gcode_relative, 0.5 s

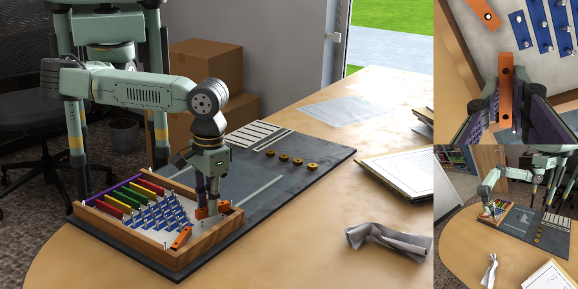R 771 176 75, 0 0 -100, -95 -31 0, 13. Base. Camera 1732 -3 668, -89 18 -42, 21 98 -1

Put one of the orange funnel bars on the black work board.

G91 G1 X0.2 Y-0.6 Z25.6 A0.0 B0.0 C0.0 S7.2
